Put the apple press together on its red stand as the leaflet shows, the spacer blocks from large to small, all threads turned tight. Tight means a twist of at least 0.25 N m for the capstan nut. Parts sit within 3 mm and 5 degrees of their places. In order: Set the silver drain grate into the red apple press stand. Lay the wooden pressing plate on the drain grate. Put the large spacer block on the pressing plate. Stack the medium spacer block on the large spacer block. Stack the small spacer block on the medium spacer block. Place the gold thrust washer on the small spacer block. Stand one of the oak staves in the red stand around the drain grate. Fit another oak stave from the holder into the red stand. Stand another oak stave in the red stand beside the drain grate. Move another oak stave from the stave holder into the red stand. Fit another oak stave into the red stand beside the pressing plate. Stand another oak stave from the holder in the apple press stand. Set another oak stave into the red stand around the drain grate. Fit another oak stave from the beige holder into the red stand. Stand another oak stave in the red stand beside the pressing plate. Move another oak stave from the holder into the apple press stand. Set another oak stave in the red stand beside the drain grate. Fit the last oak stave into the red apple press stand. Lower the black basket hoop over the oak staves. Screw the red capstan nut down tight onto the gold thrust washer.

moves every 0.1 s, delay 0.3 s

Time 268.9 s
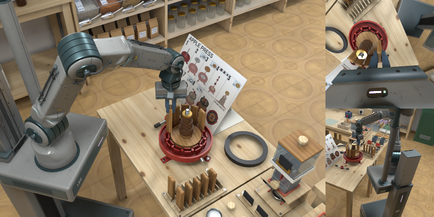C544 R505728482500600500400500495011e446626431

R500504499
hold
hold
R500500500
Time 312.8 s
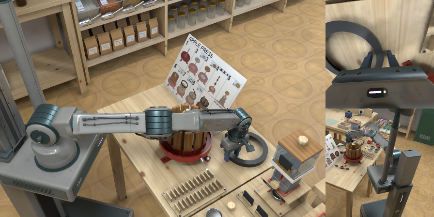C544 R571789473500600500415500447043e496699441

R500500500500500500460
R500500500500500500460
R500500500500500500490
R500493500500500500490
R500481500500500500490
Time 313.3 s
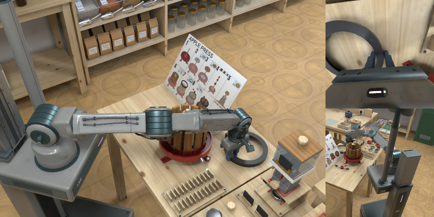C544 R571789474500600500415500447020e496699441

R499462500500501499500
R498444501501502498500
R496435501501506499500
R494433501501509499500e490460493
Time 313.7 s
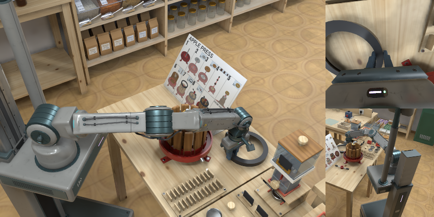C544 R571786473499600499416499446021e495697441

R489435502500512500500e486460492
R483436503500515499500
R476439506500517499500
R468443508501517499500
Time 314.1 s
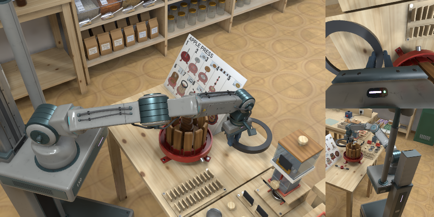C544 R569759474499600500411499455021e491677438

R459450510501516500500
R452458511501517500500
R446467513500517500500
R442476514500517499500e459455494
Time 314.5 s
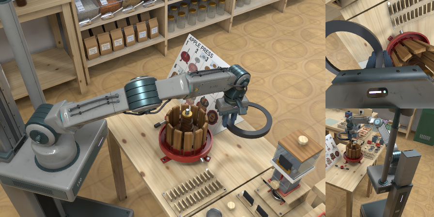C544 R560737476500600499403500475021e483662436

R438484514500516499500
R437490514501515500500
R437498515500513500500
R438506515500510500500
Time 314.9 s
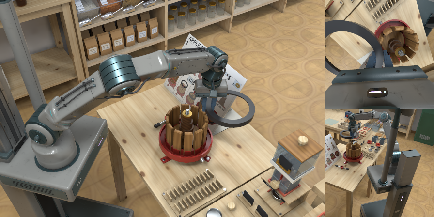C544 R539723481500600500400500500021e468642433

R448517512500507499500
R466528507
R483532503
R494528502
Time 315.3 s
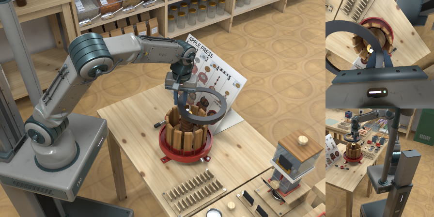C544 R509723487499600500402499520021e448626436

R498517501
R500507500500500499500
hold
hold
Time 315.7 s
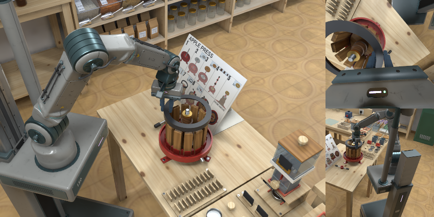C544 R502735489499600500402499522021e450628437

hold
hold
R500503500499500498500
R500508500
R500512500500500498500
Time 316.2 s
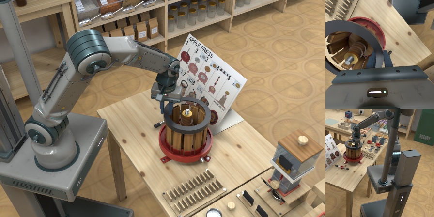C544 R502736489499600500402499522021e451628437

R501512499
R500510500
R500507500
hold
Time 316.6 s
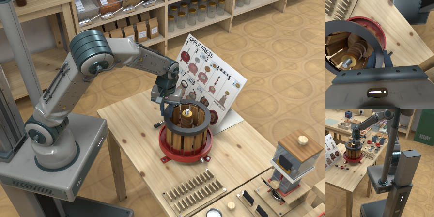C544 R503741489500600500402500522021e453629438

hold
R500499500
hold
hold
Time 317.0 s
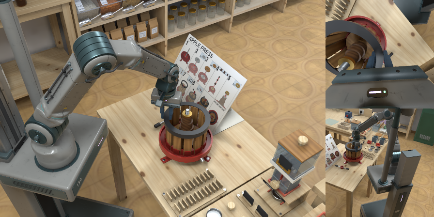C544 R503743489500600500402500522021e454630438

hold
hold
R500500500500500500537
hold
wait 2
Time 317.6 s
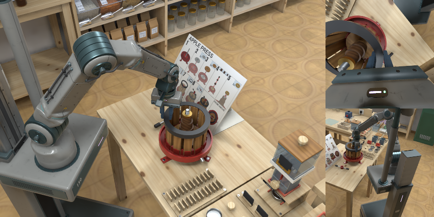C544 R503743489500600500402500522022e455630438

hold
R500492499
R500482500
R500476509
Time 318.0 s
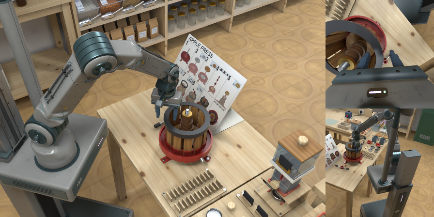C544 R503743489500600500402500522058e454630438

R501479523500502500500e498498507
R503486540500506500500e509505517
R504495552500513500500e517510528
R504507558500518500500e523515536
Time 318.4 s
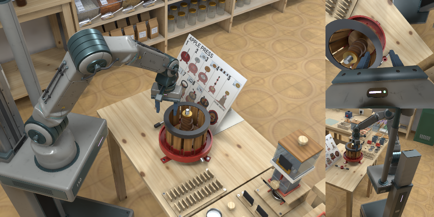C544 R503736491500600500402500522058e451628438

R504519557500522500500
R504534547500523500500
R502546536500524500500
R502554524500524500500
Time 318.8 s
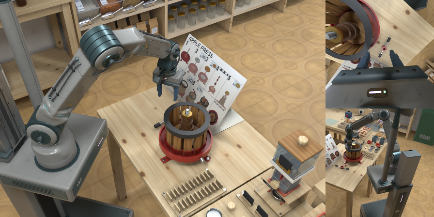C544 R504737515500600500411500545058e460634453

R502558515501522500500
R501556508501517500500
R500549503501511499500
R500537501500505499500
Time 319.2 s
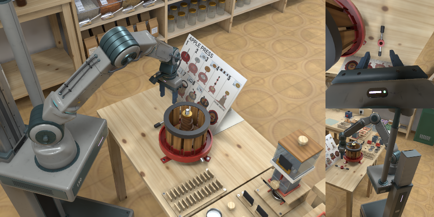C544 R505758527500600499430500572058e469645468

R500527500500502500500
R500515500
R500506499
hold
